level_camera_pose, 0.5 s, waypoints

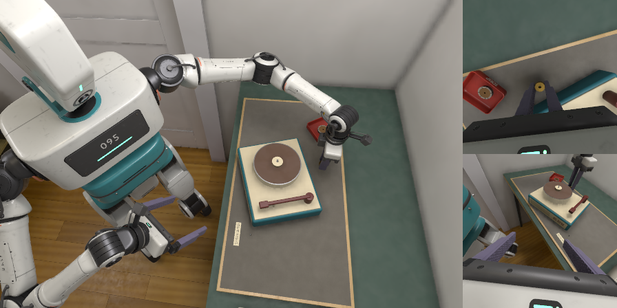R -179 796 263, 49 71 51, 72 0 -69, 128. L 279 905 482, 0 100 0, -25 0 -97, 25. Base. Camera 963, -5 86 50, 100 6 0
R455699316549571551572500431128 L570726371500600500475500403025 B500500500

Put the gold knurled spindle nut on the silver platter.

L558713369500600500531500405001
